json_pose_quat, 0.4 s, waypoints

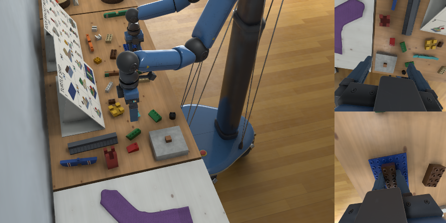R 391 -246 30, 0 0 -100, 100 0 0, 30. L 527 394 262, 0 0 -100, 0 -100 0, 94. Base. Camera 664 1343 1258, -19 -66 -73, -96 26 2
{"right": {"position": [0.391, -0.246, 0.030], "rotation": [0.001, -0.707, -0.708, 0.000], "gripper": 0.030}, "left": {"position": [0.527, 0.394, 0.262], "rotation": [0.000, 1.000, 0.000, 0.000], "gripper": 0.094}, "base": [0.000, 0.000, 0.000]}

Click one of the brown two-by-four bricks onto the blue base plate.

{"right": {"position": [0.391, -0.246, 0.016], "rotation": [-0.001, -0.709, -0.706, -0.002], "gripper": 0.000}}
